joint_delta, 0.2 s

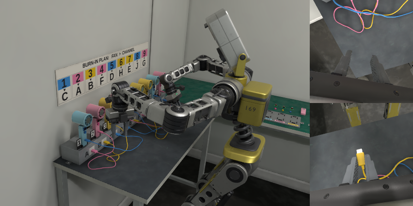R joints 92 26 -104 95 118 -90 -117, 342 -87 105, -51 -2 -86, -4 100 0, 16. L joints 101 81 -94 98 92 -96 -15, 396 450 181, 1 0 -100, -53 -85 -1, 42. Torso joints 393. Base. Camera -254 1376 808, 43 -82 -39, -87 -49 6

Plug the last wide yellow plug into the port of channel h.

R506563500498526538583484 L503499502499501496500500 T498
